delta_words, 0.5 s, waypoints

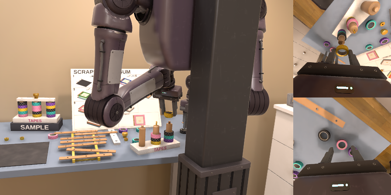R 220 419 1227, 0 100 0, 79 0 -62, 57. L 106 325 1136, 16 94 30, -88 0 47, 40. Base. Camera 472, 1 23 97, 100 -4 0

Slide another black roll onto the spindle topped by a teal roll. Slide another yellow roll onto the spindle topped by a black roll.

R right 0 L right 4 down 11 tipaway 0 close 5 B500500500
